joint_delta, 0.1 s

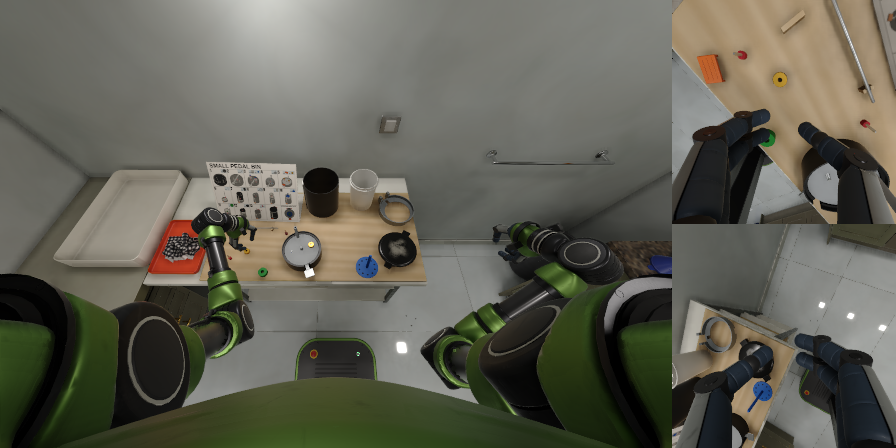R joints 55 4 130 50 -100 118, 404 -498 1216, 31 -15 -94, -87 -45 -22, 24, tips 0 -21 145, 12 20 146, -12 20 146. L joints 25 11 84 34 -80 115, 536 376 980, -5 2 -100, 77 -63 -5, 31, tips 0 25 145, 12 -23 147, -12 -23 146. Torso joints 830. Base. Head 0 58. Camera 102 0 1822, 53 0 -85, 0 -100 0

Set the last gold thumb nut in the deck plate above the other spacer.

R500500500500500500501t500500500i500500500m500500500 L503489451475617562501t500499500i500500500m500501500 B500500500
